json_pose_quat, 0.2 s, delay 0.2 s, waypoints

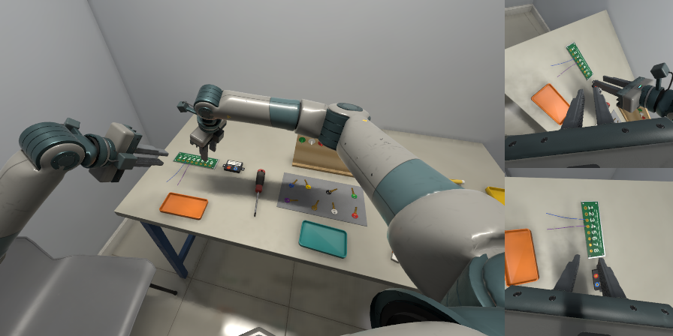R 740 -76 912, 33 8 -94, 63 -76 16, 40. L 649 68 1015, 51 -51 -69, 29 -66 70, 20. Camera 132 -27 1443, 65 -24 -72, -34 -94 0
{"right": {"position": [0.740, -0.076, 0.912], "rotation": [0.021, 0.921, 0.348, 0.173], "gripper": 0.040}, "left": {"position": [0.649, 0.068, 1.015], "rotation": [0.339, 0.889, 0.238, 0.194], "gripper": 0.020}}

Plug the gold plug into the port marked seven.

{"done": true}
